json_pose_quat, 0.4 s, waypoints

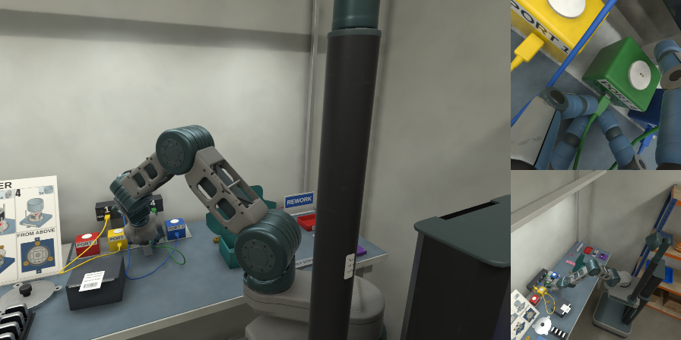R 661 312 30, 57 -17 -81, -15 -98 11, 5, tips 0 -10 155, 94 0 157, 0 14 158, -23 0 155. Base. Camera -309 400 543, 86 -44 -27, -45 -89 0
{"arm": {"position": [0.661, 0.312, 0.030], "rotation": [0.074, 0.949, -0.054, 0.303], "gripper": 0.005, "thumb": [0.000, -0.010, 0.155], "index": [0.094, 0.000, 0.157], "middle": [0.000, 0.014, 0.158], "ring": [-0.023, 0.000, 0.155]}, "base": [0.000, 0.000, 0.000]}

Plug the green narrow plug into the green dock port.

{"arm": {"position": [0.672, 0.310, 0.032], "rotation": [0.072, 0.947, -0.056, 0.308], "gripper": 0.000, "thumb": [0.000, 0.019, 0.134], "middle": [0.001, -0.037, 0.108], "ring": [-0.022, 0.000, 0.155]}}
